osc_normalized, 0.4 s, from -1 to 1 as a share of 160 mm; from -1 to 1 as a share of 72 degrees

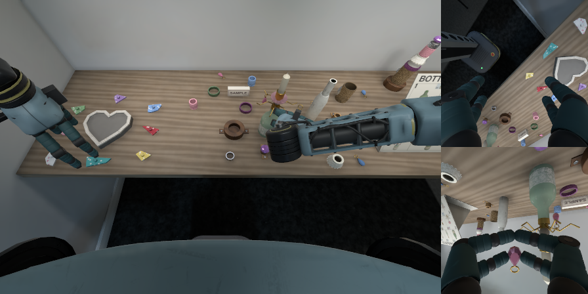R 486 -230 207, 71 -43 -56, 49 87 -4, 0, tips 18 -6 108, 19 7 108, -19 16 109, -19 -16 109. L 335 321 330, -1 0 -100, 74 67 0, 96, tips 18 56 131, 19 -56 131, -19 -56 131, -19 56 131. Base. Head 0 60. Camera 120 1 680, 50 0 -87, 0 -100 0

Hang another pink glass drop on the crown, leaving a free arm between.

[0.008, 0.380, -0.290, 0.014, -0.020, 0.008, 0.99, 0.000, 0.000, 0.000, 0.000, 0.000, 0.000, 0.000, 0.000, 0.000, 0.000, 0.000, 0.000, -0.001, 0.004, -0.001, 0.000, 0.000, 0.000, -0.71, 0.000, 0.000, 0.000, 0.000, 0.000, 0.000, 0.000, 0.000, 0.000, 0.000, 0.000, 0.000, 0.000, 0.000, 0.000, 0.000, 0.000]
